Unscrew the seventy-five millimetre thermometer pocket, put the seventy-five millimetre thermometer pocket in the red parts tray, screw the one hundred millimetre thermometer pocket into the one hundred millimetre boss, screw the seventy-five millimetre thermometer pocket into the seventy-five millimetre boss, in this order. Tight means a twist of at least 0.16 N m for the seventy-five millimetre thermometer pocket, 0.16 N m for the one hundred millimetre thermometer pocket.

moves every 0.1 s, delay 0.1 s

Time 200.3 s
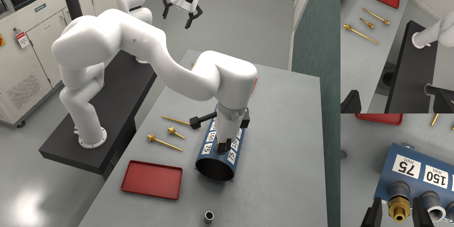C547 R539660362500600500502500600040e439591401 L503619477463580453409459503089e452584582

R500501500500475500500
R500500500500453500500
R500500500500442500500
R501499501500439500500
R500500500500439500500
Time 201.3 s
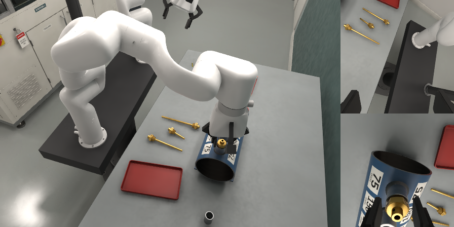C547 R539660362500600500400500496040e439591399 L503619477463580453409459503089e452584582

R500500500500438500500
R500500500500439500500
R500500500500439500500e497501493
R500500501500439500500
R500499500500439500500
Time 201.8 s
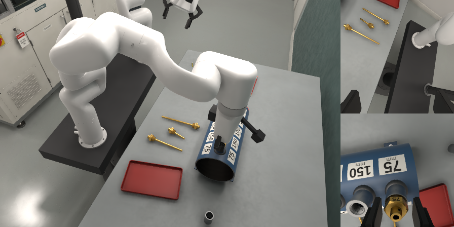C547 R539660362500600500458500409040e438591397 L503619477463580453409459503089e452584582

R500500500500439500500
R500500500500439500500
R499500499500439500500
R500500500500439500500
R500500500500438500500
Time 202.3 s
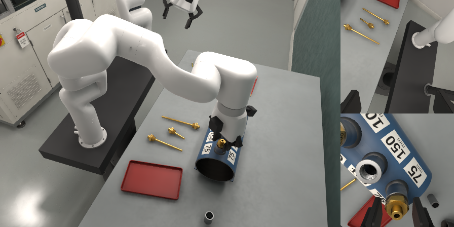C547 R539660362500600500561500421040e437592395 L503619477463580453409459503089e452584582

R500500500500439501500
R500500500500439501500
R501500501500439500500e498502491
R500500499500443500500
R500500499500463500500
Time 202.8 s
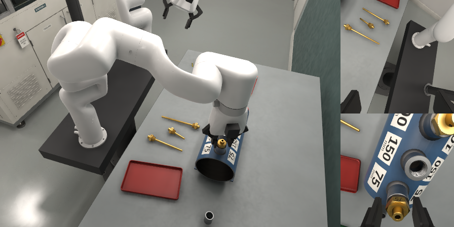C547 R539660362500600500598500518040e436592392 L503619477463580453409459503089e452584582

R500501501500485500500
hold
hold
R500500500
R500500500500500500460
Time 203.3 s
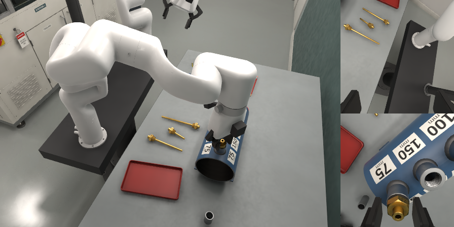C547 R539660362500600500587500548040e436593391 L503619477463580453409459503089e452584582

hold
hold
hold
hold
hold
R499500499500513500500
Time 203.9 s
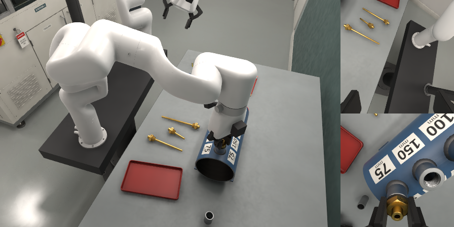C547 R539660362501600500587500549026e436593391 L503619477463580453409459503089e452584582

R499500499500536500500
R499500499500554500500
R499500499500562500500
R499500499501562500500
R499500499501562500500
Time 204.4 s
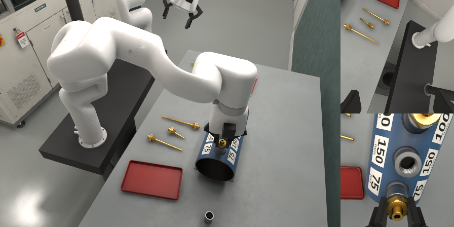C547 R539660362500600500597500476026e436592393 L503619477463580453409459503089e452584582

R499500499500562500500
R500500499500562500500
R500500499500562500500
R500500499500561500500
R500500499500562500500
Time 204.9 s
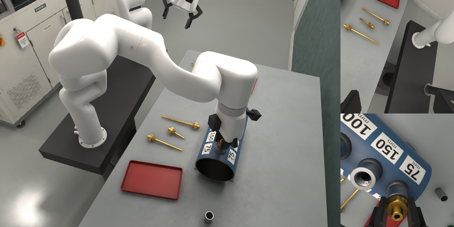C547 R539660363500600500523500403026e437592396 L503619477463580453409459503089e452584582

R500500499500562500500
R500500499500561500500
R500500499500562500500
R500500499500562500500
R500500499500561500500e500500501
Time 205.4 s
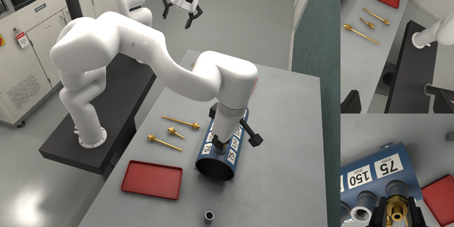C547 R539660363500600500424500435026e438591398 L503619477463580453409459503089e452584582

R499500499500561500500e499500500
R499500499500562500500
R499500499500562500500
R499500499500562500500
R499500499500561500500
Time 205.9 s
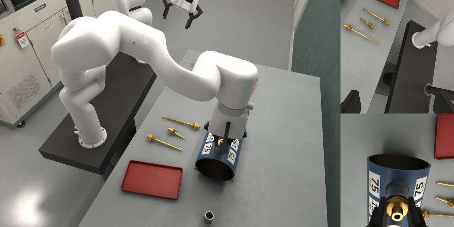C547 R539660363500600500407500537026e439591399 L503619477463580453409459503089e452584582

R499500499500562500500
R499500499500562500500
R499500499500562500500
R499500499500548500500
R499500499500525500500
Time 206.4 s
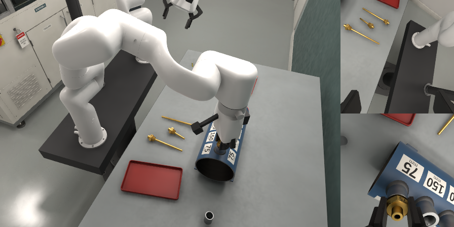C547 R539660363500600500488500599026e440591401 L503619477463580453409459503089e452584582

hold
hold
hold
R499499499500500500514
hold
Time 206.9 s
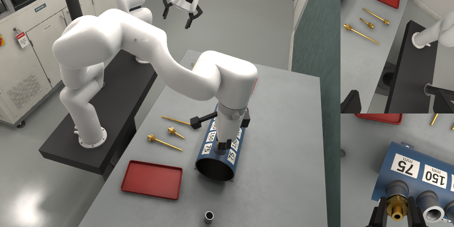C547 R539660363500600500501500600027e440591402 L503619477463580453409459503089e452584582

hold
hold
R501501501500487500500
R500501501500465500500
R500500500500448500500
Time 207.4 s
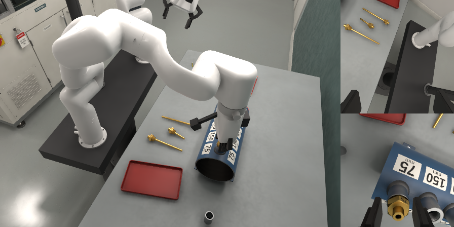C547 R539660362500600500489500599040e440591401 L503619477463580453409459503089e452584582

R500499500500442500500
R500499500500441500500
R500501501500441500500
R500501500500441500500
R500500500500441500500
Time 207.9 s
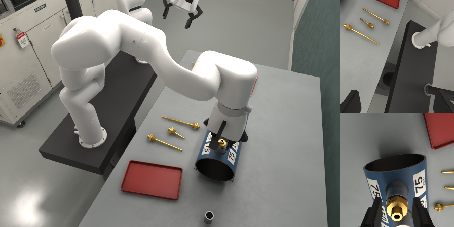C547 R539660362500600500409500542040e439591400 L503619477463580453409459503089e452584582

R500500500500441500500
R500500500500441500500e497500494
R500500500500442500500e497501493
R500500499500441500500
R500499501500441500500
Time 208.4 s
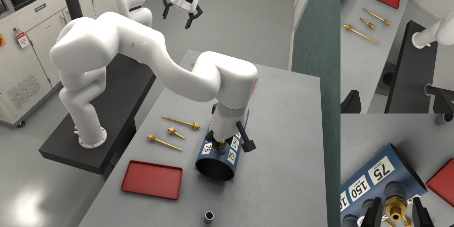C547 R539660362500600500418500443040e438591398 L503619477463580453409459503089e452584582

R500500500500441500500
R500500499500441500500
R500500500500441500500
R500499500500441500500
R500500500500441500500
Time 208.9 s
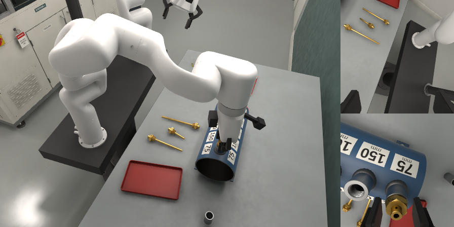C547 R539660362500600500509500400040e438591396 L503619477463580453409459503089e452584582

R500501500500442500500
R500500501500441500500
R500499500500453500500
R500500500500476500500
hold
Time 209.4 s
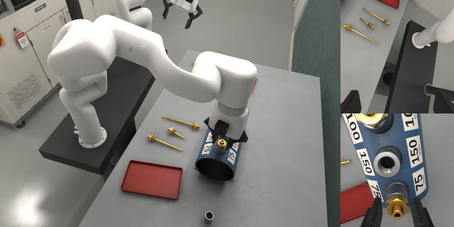C547 R539660362500600500585500447040e437592394 L503619477463580453409459503089e452584582

hold
hold
R500500499500500500460
hold
hold
hold
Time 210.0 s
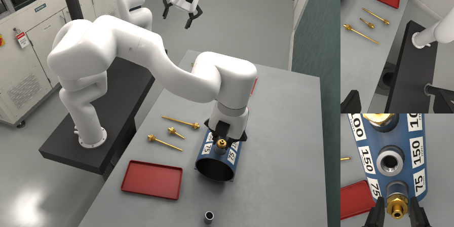C547 R539660362501600500586499449027e437592394 L503619477463580453409459503089e452584582

R500500500500504500500
R500500500500525500500
R500500500500547500500
R500500500500559500500
R500500500500561500500
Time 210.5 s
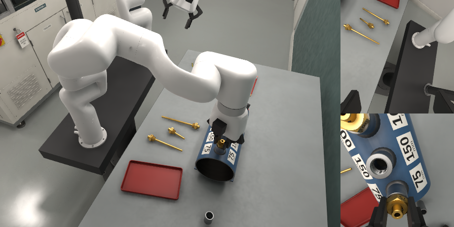C547 R539660362500600500565500424026e437591395 L503619477463580453409459503089e452584582

R500500500500562500500e501500500
R500500499500562500500
R501500499500562500500
R501500499500562500500
R500500499500562500500
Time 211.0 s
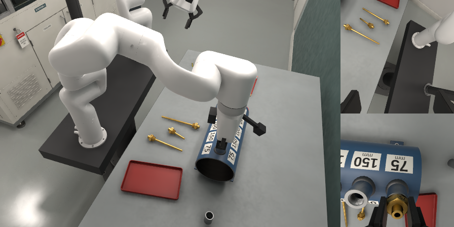C547 R539660363500600500462500407026e438591397 L503619477463580453409459503089e452584582

R500500498500563499500
R500500498500562499500
R500500498500562500500
R500500498500562500500
R500500498500560499500
